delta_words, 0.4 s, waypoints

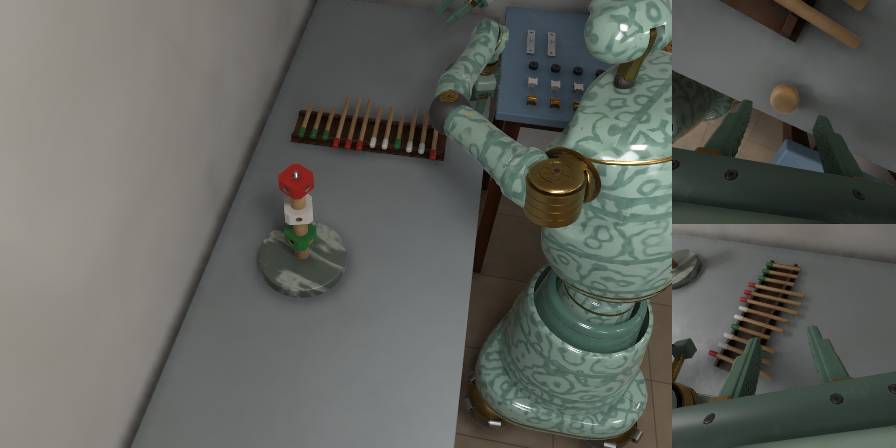R 268 967 1480, -74 62 -27, -34 0 94, 46. L 356 1150 1342, 0 100 0, -5 0 100, 64. Base. Camera 1232, -1 77 63, 100 1 0

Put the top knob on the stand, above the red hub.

R right 0 tipaway 0 L down 57 B500500500
